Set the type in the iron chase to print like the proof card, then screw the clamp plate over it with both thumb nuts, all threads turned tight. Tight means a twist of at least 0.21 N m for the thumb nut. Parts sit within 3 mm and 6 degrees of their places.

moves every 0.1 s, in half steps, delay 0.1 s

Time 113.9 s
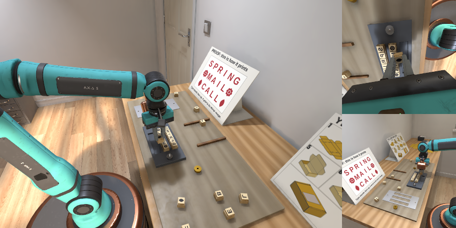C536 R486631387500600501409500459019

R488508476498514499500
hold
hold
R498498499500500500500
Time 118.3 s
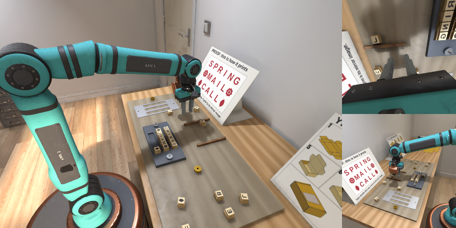C536 R520632439499600499412499452029

R563512603
R542510567501494498500
R524508538
R511504516
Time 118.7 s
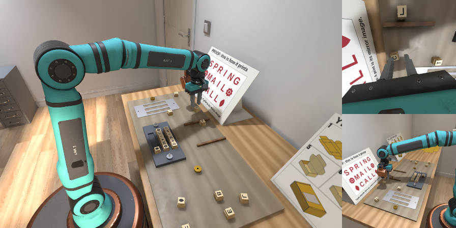C536 R531634456499600499415499448029

hold
hold
hold
hold
R498506499
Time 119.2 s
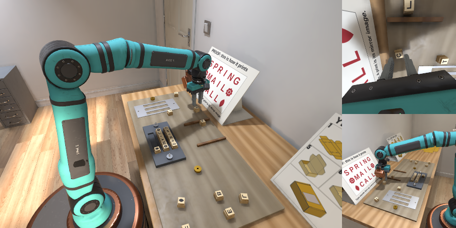C536 R533635459500600500415500447029

R498514499
R498526499
R499532497
R498532496
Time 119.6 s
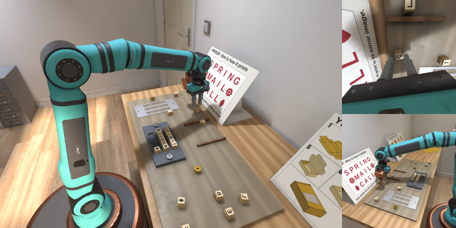C536 R533638459500600500415500447029

R499526497
hold
R498506499
hold
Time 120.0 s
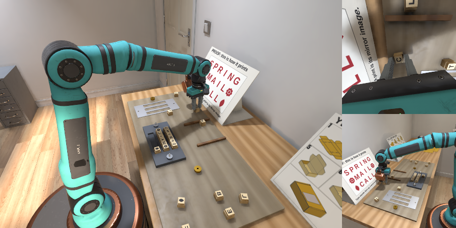C536 R533642459500600500415500447029

hold
R498498499500500500486
hold
hold
